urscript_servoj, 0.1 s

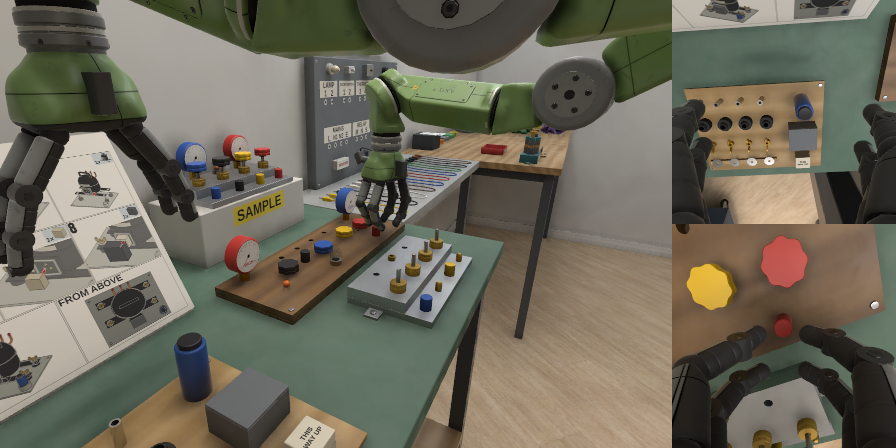R joints 2 -1 47 50 141 117 -115, 530 -212 40, 0 0 -100, -27 -96 0, 26, tips 19 -21 147, 18 21 147, -18 20 146, -18 -21 146. L joints 16 -2 73 39 124 143 -162, 529 323 194, 0 0 -100, 0 -100 0, 126, tips 18 74 147, 18 -74 147, -18 -74 147, -18 74 147. Torso joints 834. Base. Camera 156 473 323, 55 -76 -35, -81 -59 0
servoj([0.0338, -0.0252, 0.8137, 0.8710, 2.4632, 2.0349, -2.0082]) # right
rq_move(203) # right
set_thumb([0.019, -0.021, 0.147]) # right
set_index([0.018, 0.021, 0.147]) # right
set_middle([-0.018, 0.020, 0.146]) # right
set_ring([-0.018, -0.021, 0.146]) # right
servoj([0.2739, -0.0348, 1.2745, 0.6869, 2.1620, 2.4929, -2.8237]) # left
rq_move(0) # left
set_thumb([0.018, 0.074, 0.147]) # left
set_index([0.018, -0.074, 0.147]) # left
set_middle([-0.018, -0.074, 0.147]) # left
set_ring([-0.018, 0.074, 0.147]) # left
set_torso([0.834])
set_base([0.000, 0.000, 0.0000])

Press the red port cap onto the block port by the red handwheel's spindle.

servoj([0.0344, -0.0201, 0.8030, 0.8686, 2.4693, 2.0219, -2.0021]) # right
set_thumb([0.019, -0.022, 0.147]) # right
servoj([0.2733, -0.0312, 1.2716, 0.6852, 2.1624, 2.4919, -2.8224]) # left
set_base([0.000, 0.000, 0.0003])
